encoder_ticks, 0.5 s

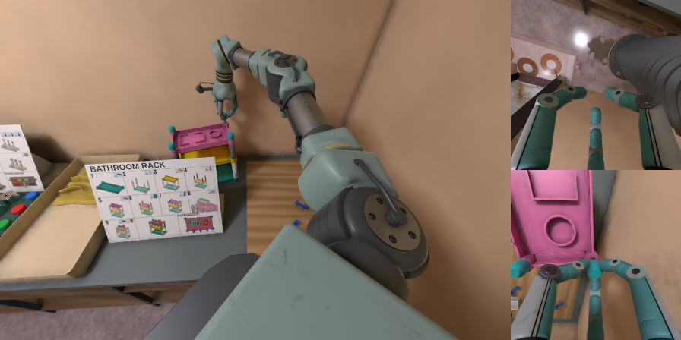R joints 103 45 -109 42 -105 96 -152, 635 -510 292, 18 0 -98, 46 -88 9, 18, tips 0 -18 146, 14 8 146, -15 8 146. L joints 110 73 -80 136 -114 133 -72, 299 324 361, 0 0 -100, 0 -100 0, 34, tips 0 25 146, 21 -12 147, -21 -13 147. Torso joints 488. Base. Head -49 46. Camera 79 -62 675, 45 -53 -72, -76 -65 0
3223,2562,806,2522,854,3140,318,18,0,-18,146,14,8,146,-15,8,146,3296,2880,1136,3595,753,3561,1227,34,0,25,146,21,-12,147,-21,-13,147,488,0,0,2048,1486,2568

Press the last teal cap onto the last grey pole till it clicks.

3198,2577,819,2554,854,3096,355,37,-1,19,117,-26,-16,105,26,-16,103,3296,2880,1136,3594,753,3561,1227,34,0,25,147,22,-12,147,-22,-12,147,488,0,0,2048,1487,2567
